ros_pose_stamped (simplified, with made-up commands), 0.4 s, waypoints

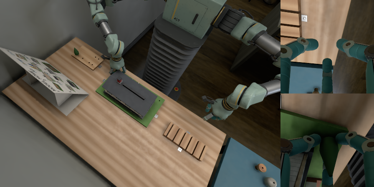R 450 -213 32, -2 0 -100, -97 23 2, 28, tips 0 -20 145, 20 13 146, -18 11 146. L 445 387 178, 0 0 -100, -80 -61 1, 35, tips 0 26 146, 22 -13 146, -22 -13 146. Base. Camera 880 150 859, -42 -16 -89, -56 82 11
right_pose: {position: {x: 0.4500, y: -0.2127, z: 0.0322}, orientation: {x: 0.621, y: -0.784, z: -0.006, w: 0.010}}
right_gripper: {position: 0.0279}
right_thumb: {thumb_x: 0.0000, thumb_y: -0.0203, thumb_z: 0.1449}
right_index: {index_x: 0.0203, index_y: 0.0126, index_z: 0.1457}
right_middle: {middle_x: -0.0184, middle_y: 0.0113, middle_z: 0.1457}
left_pose: {position: {x: 0.4446, y: 0.3868, z: 0.1784}, orientation: {x: 0.896, y: -0.444, z: -0.001, w: 0.003}}
left_gripper: {position: 0.0347}
left_thumb: {thumb_x: 0.0000, thumb_y: 0.0257, thumb_z: 0.1462}
left_index: {index_x: 0.0217, index_y: -0.0126, index_z: 0.1461}
left_middle: {middle_x: -0.0219, middle_y: -0.0126, middle_z: 0.1461}
base: {forward: 0.0000, left: 0.0000, turn_left: 0.000}

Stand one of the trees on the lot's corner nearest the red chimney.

right_pose: {position: {x: 0.4488, y: -0.2131, z: 0.0407}, orientation: {x: 0.621, y: -0.784, z: -0.006, w: 0.009}}
right_gripper: {position: 0.0453}
right_thumb: {thumb_x: 0.0000, thumb_y: -0.0298, thumb_z: 0.1459}
right_index: {index_x: 0.0266, index_y: 0.0153, index_z: 0.1467}
right_middle: {middle_x: -0.0273, middle_y: 0.0160, middle_z: 0.1462}
left_pose: {position: {x: 0.4431, y: 0.3870, z: 0.1793}, orientation: {x: 0.896, y: -0.444, z: 0.000, w: 0.002}}
left_gripper: {position: 0.0356}
left_thumb: {thumb_x: 0.0000, thumb_y: 0.0260, thumb_z: 0.1462}
left_index: {index_x: 0.0215, index_y: -0.0126, index_z: 0.1458}
left_middle: {middle_x: -0.0216, middle_y: -0.0125, middle_z: 0.1455}
